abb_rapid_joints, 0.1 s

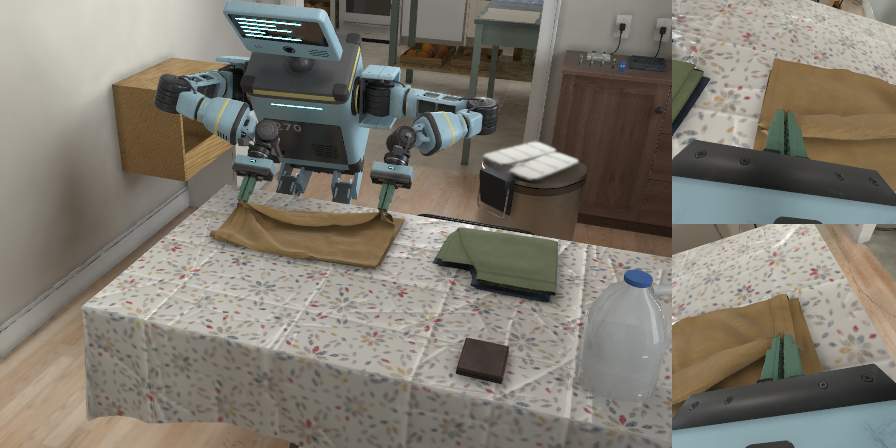R joints 137 15 -108 111 -134 86 -71, 584 -36 822, 76 -8 -64, -11 -99 1, 4. L joints 127 82 -95 129 48 -52 56, 555 358 836, 76 -7 -64, -10 -100 0, 3. Torso joints 255. Base. Camera 2320 653 1690, -87 -21 -45, -24 97 2
T_ROB_R: MoveAbsJ [137.4,15.4,-107.9,111.3,-134.3,85.9,-70.8], vmax, fine, tool0;
T_ROB_R: g_MoveTo 3.8;
T_ROB_L: MoveAbsJ [127.0,81.9,-95.0,128.9,47.6,-52.4,56.3], vmax, fine, tool0;
T_ROB_L: g_MoveTo 3.2;
Set_torso [255.0];
Set_base [0.0,0.0,0.0];

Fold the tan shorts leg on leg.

T_ROB_R: MoveAbsJ [136.5,14.7,-109.2,112.9,-136.9,87.9,-67.7], vmax, fine, tool0;
T_ROB_R: g_MoveTo 2.1;
T_ROB_L: MoveAbsJ [124.0,85.5,-96.0,132.8,41.1,-50.1,60.2], vmax, fine, tool0;
T_ROB_L: g_MoveTo 0.0;
Set_base [0.1,0.1,0.0];
